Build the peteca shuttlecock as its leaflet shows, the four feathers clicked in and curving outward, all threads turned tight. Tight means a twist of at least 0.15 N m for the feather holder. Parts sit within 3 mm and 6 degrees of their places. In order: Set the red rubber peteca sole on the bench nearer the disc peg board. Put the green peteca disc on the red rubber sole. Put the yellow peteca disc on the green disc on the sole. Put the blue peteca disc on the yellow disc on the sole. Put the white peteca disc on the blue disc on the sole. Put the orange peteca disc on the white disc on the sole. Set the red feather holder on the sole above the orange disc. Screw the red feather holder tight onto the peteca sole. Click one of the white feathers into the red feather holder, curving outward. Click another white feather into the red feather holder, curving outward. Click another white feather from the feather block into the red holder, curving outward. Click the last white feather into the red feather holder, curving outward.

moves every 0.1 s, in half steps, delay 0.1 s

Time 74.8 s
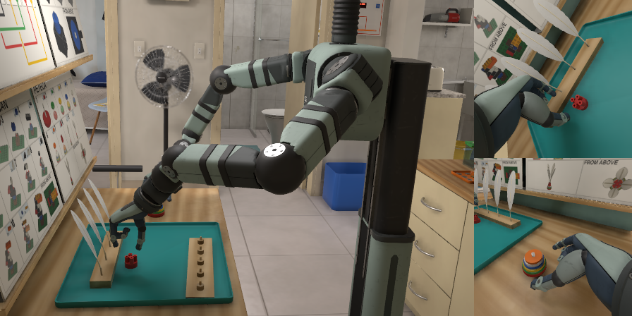C515 R444629601514571431402500480050t513497604i513582606m505537562r492534555e494541636 L444623505499600500599501486027t513488605i513434605m506463562r491466555e523560460

R506518483t500505501i500497501 L508534529498500499500t500498500i500501500
R508522479498500499500t500511501i500491501m500500499r500500499 L508544529t500495500i500504500
R507520481t500503500i500499500m500500501r500500501 L504540518t500498500i500501500
R506518483t500502500i500500499r500500501 L504538508500500500500t500497500i500503500e503522516
R506514483t500501500i500501499 L503534503t500494499i500506499
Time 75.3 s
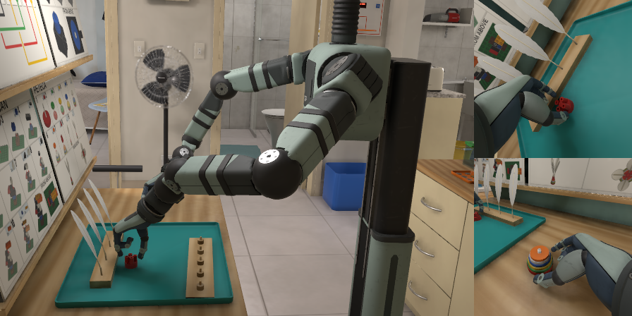C515 R445634597514570430402500480040t513504605i513576606m505537562r492534555e495545635 L445632510500600500599500486023t513485605i513436605m506463562r491466555e522563463

R504506489i500498499 L503522499t500499500i500501500
Ri500497500 Lt500495499i500504499
Rt500502499i500497500m500500499r500500499 Lt500501500i500498500
Rt500508499i500491500m500500497r500500498 Lt500499500i500500501
Rt500499500i500498500m500499500r499500500 Lt500497501i500503501
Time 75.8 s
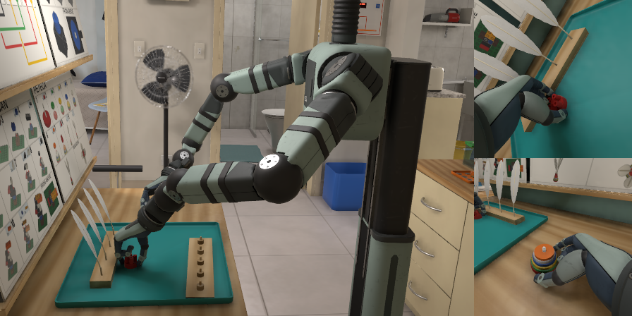C515 R445635595514570430402500480036t513507605i513573605m505537562r492534555e495547633 L445636510500600500599500486017t513481604i513440605m506463562r491466555e523566465

Rt500501500i500497500m500500501r500500501
Rt500504500i500496500r500500501 Lt500496500i500506500
Rt501513499i501488499m500500498r500500498 Lt500496499i500505499
Rt501519497i502481497 Lt501488497i502512497m500500498r500500499
Rt501520497i502480497m500500497r500500497 Lt502481494i503519494m500500497r500500497
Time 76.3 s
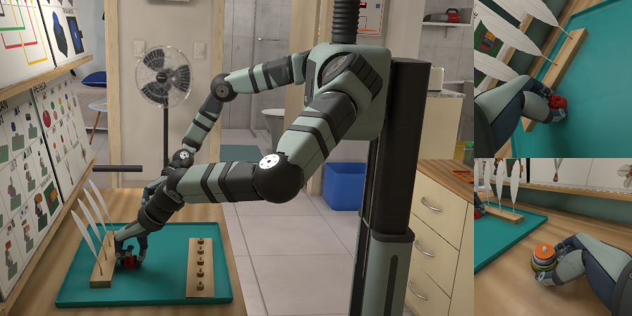C515 R445635595514570430402500480029t513511605i513568605m506537561r491534554e495547633 L445636510500600500599500486014t513479605i513442606m506463562r491466555e523566465

Rt501521496i502479496m500500497 Lt502479493i503520493
Ri502479496r500500498 Lt502479493i503521493m500500497r500500498
Rt502521496m500500497r500500498 Lr500500498
Rr500500498 Lm500500497r500500498
Lr500500498
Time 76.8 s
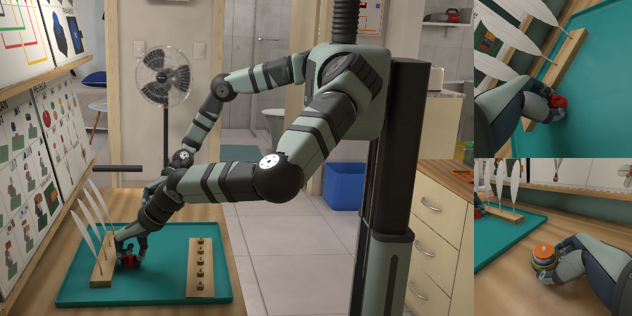C515 R445635595514570430402500480025t512513604i513565605m506537557r491534551e495547633 L445636510500600500599500486012t513477604i515443606m506463557r491466551e523566465

Rm500500498r500501498
Lm500500498r500499498
L504488501t503482494i501519493m500500498
Rm500501498r500501498 L504470501t502484495i500518494m500500498r500499498
L501454509i500517495m500499498
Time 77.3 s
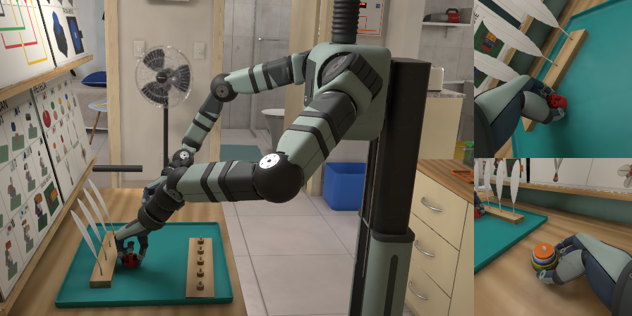C515 R445635595514570430402500480024t513514604i513565605m506537554r491535549e495547633 L445635510500600500599500486012t513478604i514443606m506463554r491465549e523566464

L502448522t502485496i501516495r500499499
L503448544500502500500i503515496r500499499e477496517
L503452567500504500500e468504533
L501464588500508500500t502486496i502514496e461508547
L501480601500514500500e457510559
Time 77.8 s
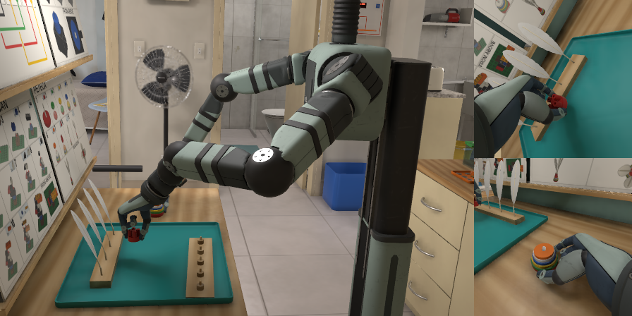C515 R445635595514570431402500480025t513514604i513565605m506538553r491536547e495547633 L445622524500600500599500483013t513478604i513443606m506462553r491464547e517564469

L501494607501518498500e459512564
L501498607500518500500e462512569
L501500607500518500500e463508570
L503500608500520500500e465506572
L501498607500520500500e468502575
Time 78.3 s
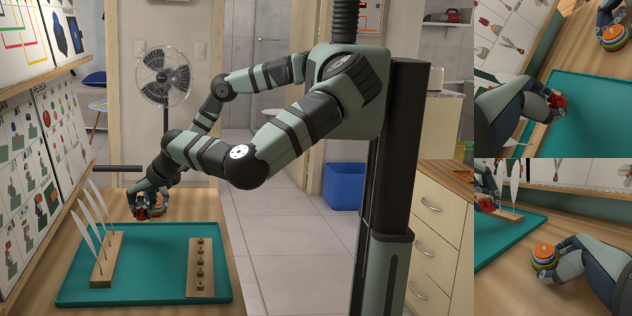C515 R445635595514570430402500480025t513514604i513565605m506538553r491536547e495547633 L445621549501600500595500469013t514478604i512443606m506462553r491464547e509566482

L501500605500520500500e471500579
L502500603500518500500e475496578
L503500601502518501500e479494580
L504500593502514501500t500487497e483492575
L507502579499510502500e490492567
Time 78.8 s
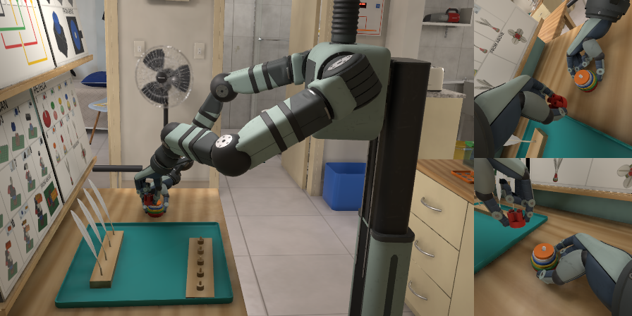C515 R445635595514570430402500480025t513514604i513565605m506538553r491536547e495547633 L445622579501600500588499452013t514478604i512443606m506462553r491464547e502566506

L509504563499506502500e494494555
L510506548e498498546
Rt503519496i501481496r500501500 L508506535
L507502522
L505500510
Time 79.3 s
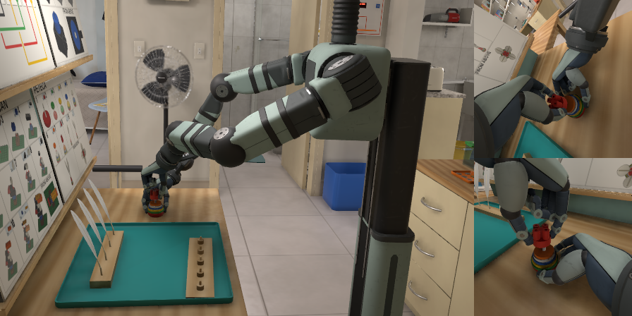C515 R445635595514570430402500480025t513514604i513565605m506538553r491536547e495547633 L446624591500600500586500449013t513479605i512443605m506462553r491464547e501565516

hold
L503498499
hold
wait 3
L502498494
Rt500519496
